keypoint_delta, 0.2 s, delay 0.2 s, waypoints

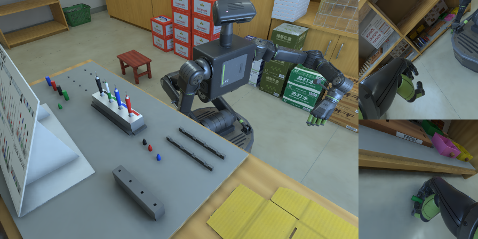R -143 1364 855, 3 99 -17, -98 0 -18, 5, tips 18 28 106, 19 54 108, 6 43 74, -10 40 65, -21 39 59. L 631 811 866, -1 100 0, 79 0 61, 9, tips 17 -30 106, 18 -64 108, 6 -43 74, -10 -40 66, -22 -39 60. Base. Camera 1361, -2 66 75, 100 3 0

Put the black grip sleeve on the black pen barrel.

R500501499495501499505501501t501508497i501494495m500500495r500501496l501501497 L500500500503500503496500497t500500500i500500500m500500500r500500500l501499499 B500500500
